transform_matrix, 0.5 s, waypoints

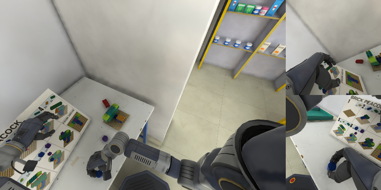R 227 163 39, -32 9 -94, 27 96 0, 25, tips 15 26 124, 24 66 125, 7 67 125, -10 40 60, -21 39 54. L 440 309 216, 54 -21 -82, -76 29 -58, 45, tips 15 -17 124, 23 -77 125, 6 -77 125, -10 -40 66, -21 -39 60. Base. Head -15 50. Camera 106 -19 710, 61 -17 -77, -27 -96 0
right matrix: -0.909 0.269 -0.319 0.227 0.254 0.963 0.090 0.163 0.332 0.001 -0.943 0.039; gripper: 0.025; thumb: 0.015 0.026 0.124; index: 0.024 0.066 0.125; middle: 0.007 0.067 0.125; ring: -0.010 0.040 0.060; little: -0.021 0.039 0.054
left matrix: -0.353 -0.763 0.541 0.440 -0.936 0.287 -0.205 0.309 0.002 -0.579 -0.816 0.216; gripper: 0.045; thumb: 0.015 -0.017 0.124; index: 0.023 -0.077 0.125; middle: 0.006 -0.077 0.125; ring: -0.010 -0.040 0.066; little: -0.021 -0.039 0.060
base: 0.000 0.000 0.000
head: -0.270 0.879

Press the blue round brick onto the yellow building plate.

right matrix: -0.675 0.697 -0.242 0.292 0.654 0.717 0.240 0.127 0.341 0.004 -0.940 0.079; gripper: 0.011; thumb: 0.017 0.043 0.120; index: 0.023 0.058 0.123; middle: 0.006 0.060 0.123; ring: -0.010 0.041 0.056; little: -0.021 0.041 0.051
left matrix: -0.345 -0.768 0.539 0.440 -0.939 0.284 -0.195 0.309 -0.004 -0.573 -0.819 0.216; gripper: 0.046; thumb: 0.014 -0.017 0.124; ring: -0.010 -0.041 0.065
head: -0.268 0.879
